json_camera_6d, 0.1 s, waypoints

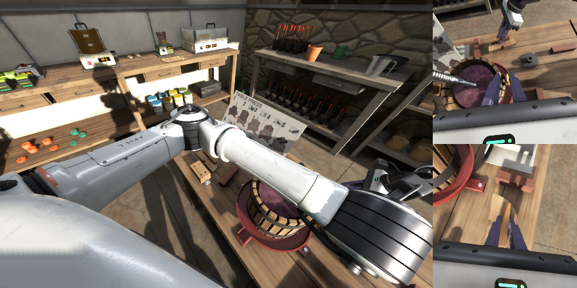R 485 192 598, -34 38 86, 72 -49 50, 19. L 273 178 352, 46 36 81, 58 57 -58, 24. Base. Camera 617, 0 -72 -70
{"right": {"position": [0.485, 0.192, 0.598], "rotation": [-0.610, -0.786, 0.106, 0.716, -0.488, 0.499], "gripper": 0.019}, "left": {"position": [0.273, 0.178, 0.352], "rotation": [0.672, -0.739, -0.058, 0.579, 0.572, -0.582], "gripper": 0.024}, "base": [0.000, 0.000, 0.000]}

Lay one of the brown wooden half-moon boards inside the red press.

{"right": {"position": [0.469, 0.161, 0.571], "rotation": [-0.607, -0.788, 0.104, 0.716, -0.486, 0.501], "gripper": 0.000}, "left": {"position": [0.247, 0.153, 0.343], "rotation": [0.635, -0.773, -0.016, 0.644, 0.540, -0.542], "gripper": 0.027}, "base": [-0.001, 0.000, 0.000]}
